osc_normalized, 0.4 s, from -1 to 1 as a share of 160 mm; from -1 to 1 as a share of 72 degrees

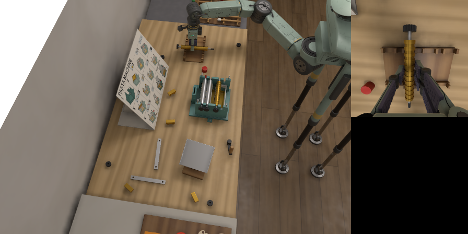R 831 -130 53, 0 0 -100, 5 -100 0, 24. Base. Camera 668 1179 1387, 11 -52 -85, -98 -18 -2

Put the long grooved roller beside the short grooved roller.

[-0.175, 0.293, 0.277, -0.010, -0.069, 0.167, 1.00, 0.000, 0.000, 0.000]
